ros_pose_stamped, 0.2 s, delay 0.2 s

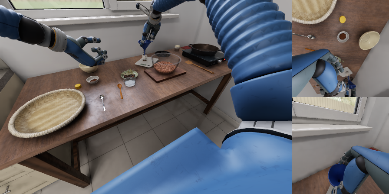R 987 -541 192, 32 25 -91, 64 -76 2, 102, tips 26 9 198, 41 138 200, 11 136 199, -18 69 90. L 816 -133 245, 58 -82 6, 10 14 99, 40, tips 26 -42 198, 42 -108 199, 12 -108 199, -18 -64 106. Camera 95 -45 443, 64 -37 -67, -49 -87 0
right_pose: {position: {x: 0.9866, y: -0.5412, z: 0.1924}, orientation: {x: -0.918, y: -0.337, z: -0.200, w: 0.064}}
right_gripper: {position: 0.1018}
right_thumb: {thumb_x: 0.0265, thumb_y: 0.0095, thumb_z: 0.1979}
right_index: {index_x: 0.0413, index_y: 0.1384, index_z: 0.1995}
right_middle: {middle_x: 0.0107, middle_y: 0.1360, middle_z: 0.1994}
right_ring: {ring_x: -0.0185, ring_y: 0.0685, ring_z: 0.0897}
left_pose: {position: {x: 0.8161, y: -0.1332, z: 0.2455}, orientation: {x: 0.636, y: 0.260, z: 0.163, w: 0.708}}
left_gripper: {position: 0.0403}
left_thumb: {thumb_x: 0.0265, thumb_y: -0.0418, thumb_z: 0.1979}
left_index: {index_x: 0.0419, index_y: -0.1080, index_z: 0.1994}
left_middle: {middle_x: 0.0116, middle_y: -0.1080, middle_z: 0.1991}
left_ring: {ring_x: -0.0183, ring_y: -0.0645, ring_z: 0.1061}

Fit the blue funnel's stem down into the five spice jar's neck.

right_pose: {position: {x: 0.9867, y: -0.5415, z: 0.1883}, orientation: {x: -0.918, y: -0.337, z: -0.200, w: 0.064}}
right_gripper: {position: 0.0868}
right_thumb: {thumb_x: 0.0269, thumb_y: 0.0215, thumb_z: 0.1979}
right_index: {index_x: 0.0402, index_y: 0.1303, index_z: 0.1996}
right_middle: {middle_x: 0.0110, middle_y: 0.1314, middle_z: 0.1989}
right_ring: {ring_x: -0.0185, ring_y: 0.0686, ring_z: 0.0896}
left_pose: {position: {x: 0.8162, y: -0.1331, z: 0.2454}, orientation: {x: 0.636, y: 0.260, z: 0.163, w: 0.708}}
left_thumb: {thumb_x: 0.0263, thumb_y: -0.0419, thumb_z: 0.1975}
left_index: {index_x: 0.0419, index_y: -0.1081, index_z: 0.1993}
left_middle: {middle_x: 0.0115, middle_y: -0.1080, middle_z: 0.1990}
left_ring: {ring_x: -0.0183, ring_y: -0.0645, ring_z: 0.1062}
